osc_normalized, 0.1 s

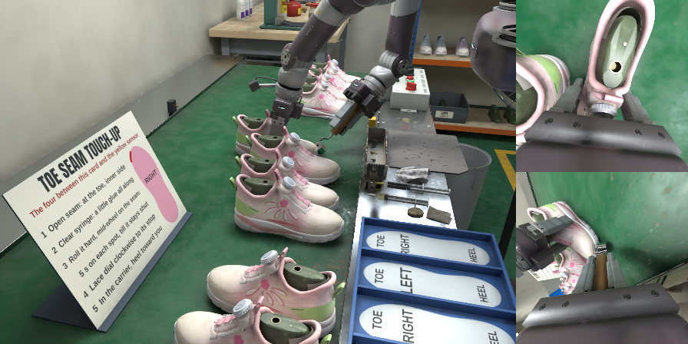R 432 -99 62, 47 54 -69, -46 -52 -72, 22. L 573 -1 37, 21 7 -97, 19 -98 -3, 68. Base. Camera 149 1017 512, 38 -80 -46, -91 -42 0

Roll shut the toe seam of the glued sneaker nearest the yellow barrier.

[-0.021, -0.029, 0.007, -0.001, 0.005, -0.003, 0.74, 0.005, 0.004, -0.004, 0.000, 0.000, 0.000, -0.23, 0.000, 0.001, 0.001]
